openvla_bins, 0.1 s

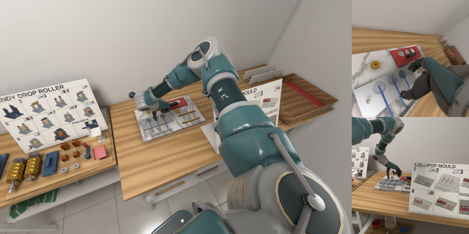R -88 -17 802, 1 63 77, 56 -64 52, 67, tips 15 4 125, 24 85 126, 6 87 126, -10 40 66, -21 39 60. Base. Head -34 51. Camera 696, 0 -63 -78

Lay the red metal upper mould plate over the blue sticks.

136 118 135 128 112 107 130 128 131 128 128 125 128 128 125 128 128 128 128 128 128 128 128 128 128 128 128
